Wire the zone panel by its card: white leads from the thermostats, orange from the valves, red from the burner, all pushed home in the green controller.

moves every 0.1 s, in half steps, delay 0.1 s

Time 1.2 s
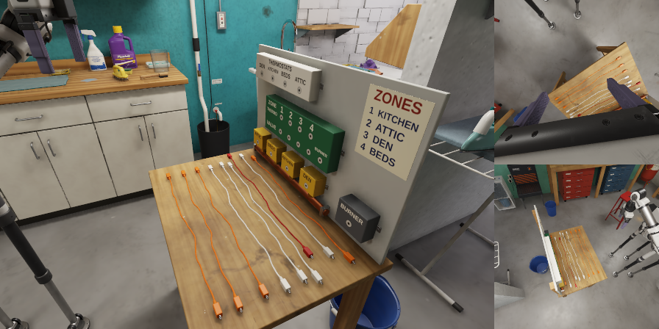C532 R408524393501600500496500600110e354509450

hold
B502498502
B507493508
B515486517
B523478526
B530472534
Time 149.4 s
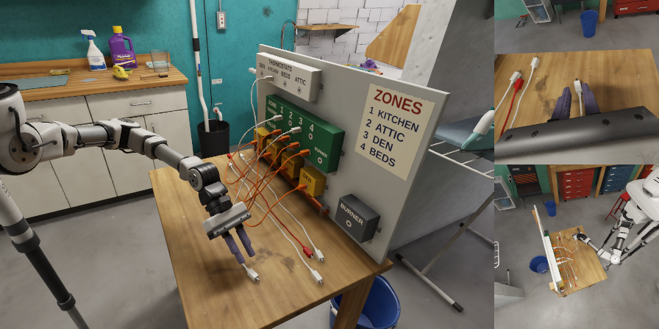C532 R503630358550565442424500435022e403587446

R516540478500494500500
R512540484
R508530493
R504516499
hold
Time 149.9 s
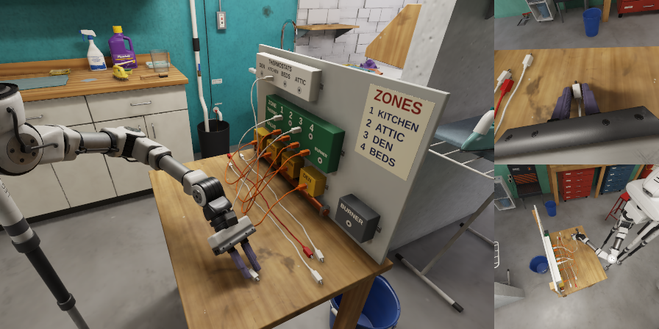C532 R506639354551564443426500433022e406593443

hold
hold
hold
R500502500500500500478
hold
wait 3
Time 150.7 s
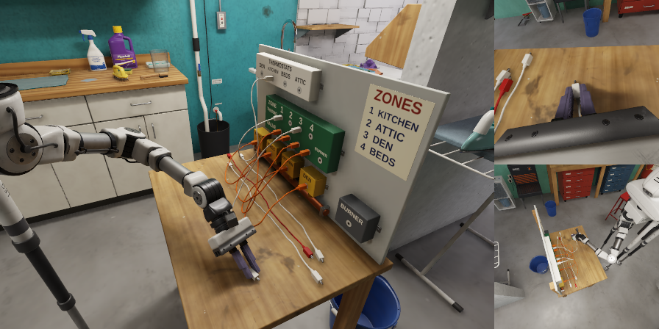C532 R506639354552564443426500433013e406593443

hold
R498490501
R498470501
R498440507500496500500
R493412517500488500500
R491402537500480500500
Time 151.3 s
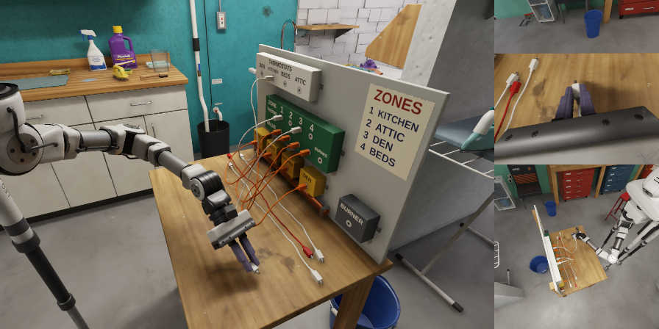C532 R505628356554564445429500430013e404589445

R490408562500476500500
R490420583500474500500
R491430593500474500500
R491438599500474500500
R493440603500474500500
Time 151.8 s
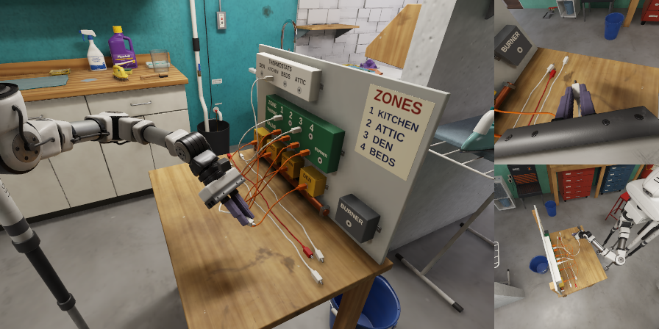C532 R502607377564564459446500416013e391579451

R493442603500474500500
R493444603500474500500
R493444605500474500500
R493444603500474500500
R493444603500472500500
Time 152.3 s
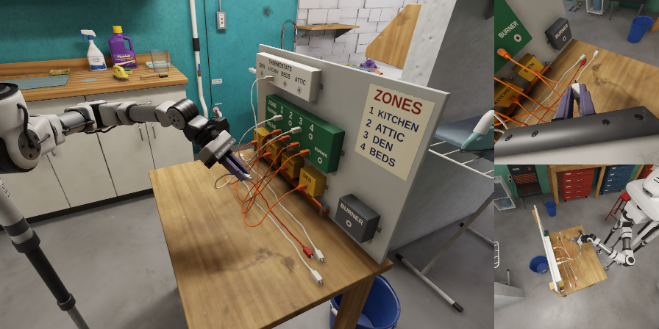C532 R500593404572565475467500405013e377571453

R491444604500472500500
R491444605500474500500
R491444605500474500500
R493444605500474500500
R491444604500474500500
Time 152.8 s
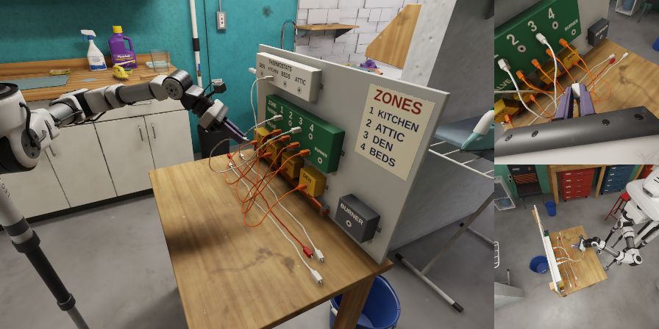C532 R497578431576565492491499400013e368563453

R491444604502474499500
R489444604502472499500
R489442604500472500500
R491442604500474500500
R491444604500474500500
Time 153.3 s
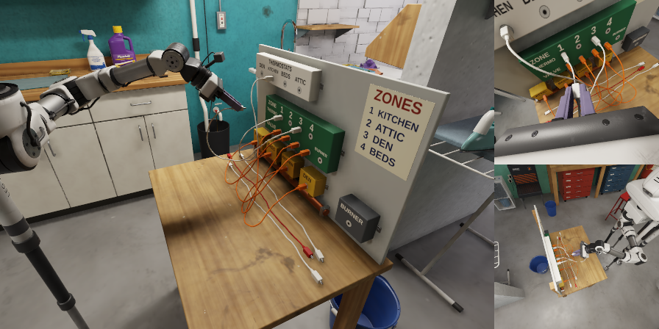C532 R494564458575565511515499401013e366554453

R491444604502474499500
R491446605503474501500
R496446606502474499500
R513458601500474500500
R538478589500478500500
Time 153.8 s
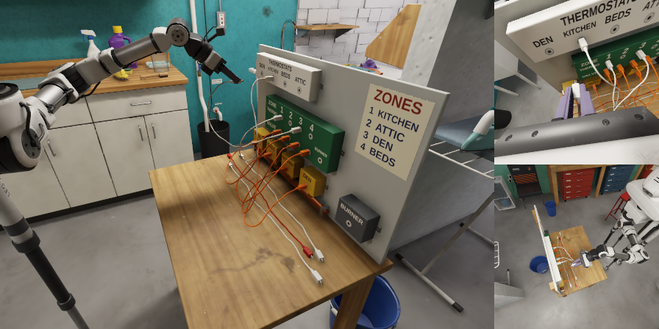C532 R493551485571565527537499407013e370544453

R556494566502486499500
R557504543
R540504521502498499500
R519502507
hold
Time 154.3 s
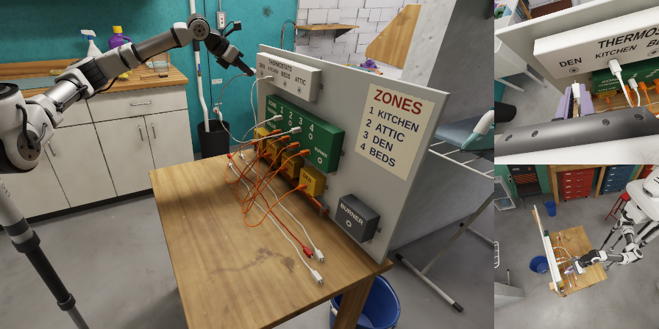C532 R504550496569565532543500410013e383542453

hold
hold
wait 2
R509502503
R517504507
R521504508
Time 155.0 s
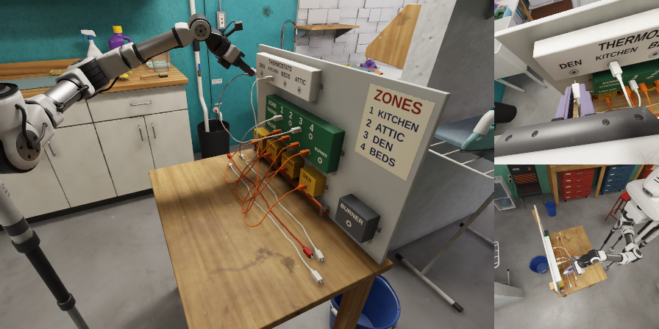C532 R506551497569565532542500409013e385542453

R519500509
R517498507
R515500508
R514500506
R514500506
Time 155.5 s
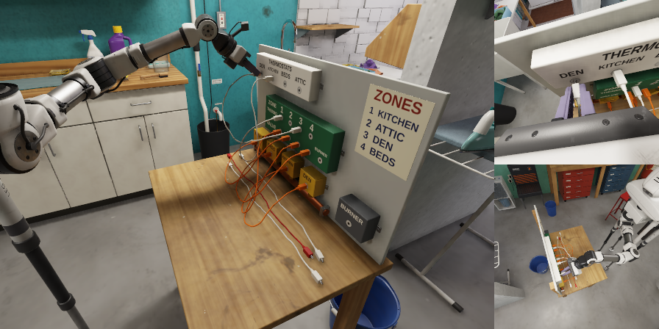C532 R510551499568566532543500409013e390542453

R517498507
R521498508
R521498508
R519498507
hold
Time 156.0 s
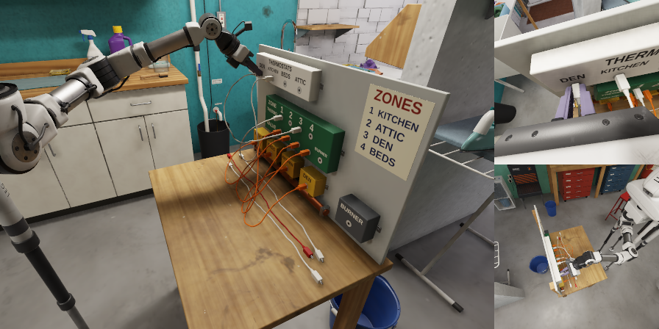C532 R512551499567567532543500410013e393541453

hold
R507498502
R500500500
R499500498
hold
hold
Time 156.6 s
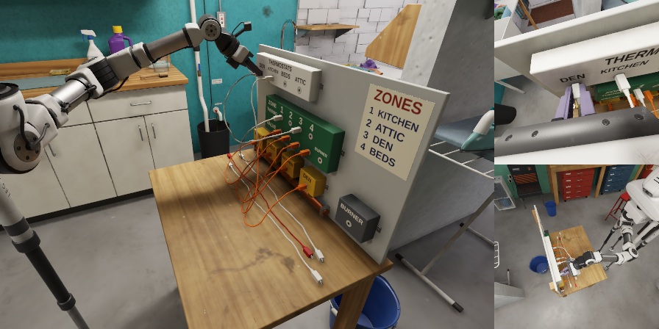C532 R512551499569565532543500410013e391541453

R499500498500500500510
R499500498500500500509
hold
hold
R496498499
R484492495
